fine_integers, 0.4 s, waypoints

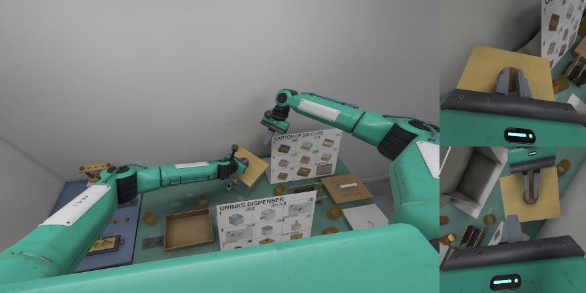R 605 -294 333, -27 30 -92, 75 66 -1, 0. L 609 -205 198, 54 -65 -53, -77 -64 2, 14. Base. Camera 129 -11 899, 64 -8 -76, -13 -99 0
60547,-29365,33324,-11431,-25046,-2260,0,60921,-20486,19838,22113,-10176,12080,1412,0,0,0

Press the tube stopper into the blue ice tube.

60714,-29377,33283,-11415,-24974,-2203,0,61120,-20512,20238,22505,-10233,11743,5106,14,-18,-2
